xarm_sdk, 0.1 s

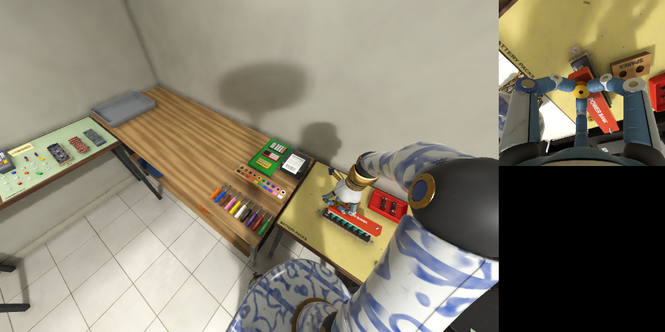R 451 97 892, 0 0 -100, 52 -85 0, 20, tips 0 -19 132, 15 8 132, -16 8 132. Base. Camera 2 196 1505, 51 38 -77, 59 -81 0
arm.set_servo_cartesian([451.2, 96.7, 892.3, 180.0, -0.2, 31.4])
arm.set_gripper_position(121)
arm.move_thumb(0.0, -19.2, 131.7)
arm.move_index(15.1, 8.1, 132.0)
arm.move_middle(-15.9, 8.2, 132.0)
base.move(0.0, 0.0, 0.0)

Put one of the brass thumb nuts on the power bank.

arm.set_servo_cartesian([450.7, 97.5, 891.1, 180.0, -0.2, 2.4])
arm.set_gripper_position(31)
arm.move_thumb(0.0, -13.7, 128.8)
arm.move_index(7.4, 3.4, 127.1)
arm.move_middle(-8.6, 2.6, 127.7)
base.move(-0.1, 0.0, 0.0)
